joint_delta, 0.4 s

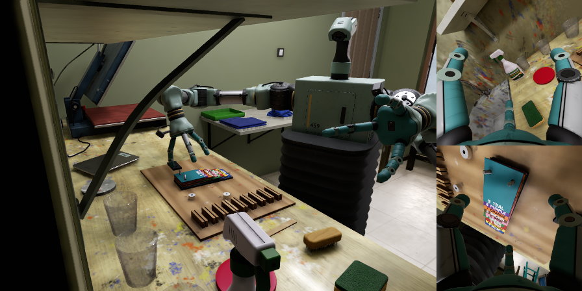R joints 78 71 -69 99 -106 108 -61, 446 -364 80, 1 40 -91, -58 -74 -33, 142, tips 0 -80 147, 69 40 147, -69 40 147. L joints 44 39 -11 139 66 -89 137, 541 197 287, 91 -40 -8, -41 -90 -16, 142, tips 0 82 147, 71 -41 147, -71 -41 147. Torso joints 353. Base. Camera 1116 298 445, -74 -59 -32, -62 78 -1

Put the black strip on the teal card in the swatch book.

R520490468479469538373467t500515500i483490500m517490500 B500500500
